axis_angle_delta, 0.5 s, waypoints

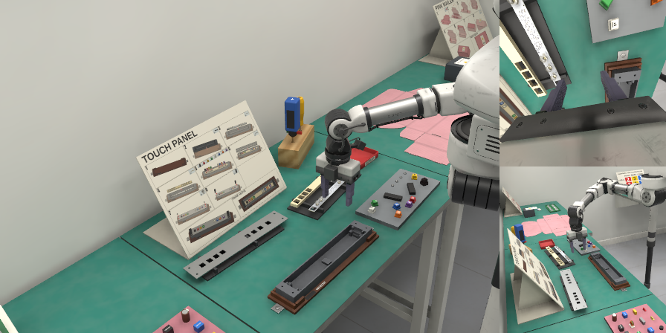R 645 -117 76, -1 1 -100, -100 -7 1, 64. Base. Camera -48 893 919, 61 -60 -52, -73 -69 -6

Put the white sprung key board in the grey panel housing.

position: 7.3 -7.3 0.8; rotation: -0.10 -0.18 0.98 3.0
base: 0.0 0.0 0.0
